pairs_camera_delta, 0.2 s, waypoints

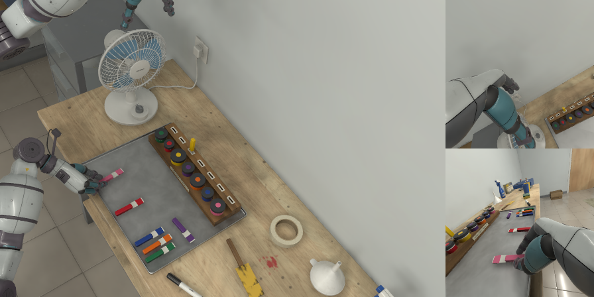R -422 111 1545, 51 14 85, 54 72 -44, 2, tips 21 42 153, 24 73 156, 8 55 87. L -208 -367 1246, -12 60 79, -79 42 -44, 119, tips 21 14 152, 30 -130 154, 6 -130 154. Base. Camera 1371, 12 -60 -79

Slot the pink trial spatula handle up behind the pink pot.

R: position x=+7 y=-21 z=-28 rotation rx=-6.8 ry=-5.6 rz=-4.3 grip=-2 thumb thumb_x=+1 thumb_y=+8 thumb_z=-1 index index_x=+0 index_y=-8 index_z=-2 middle middle_x=+0 middle_y=+0 middle_z=-4 | L: position x=+0 y=+0 z=-1 | base forward=+0 left=+0 turn_left=+0.0
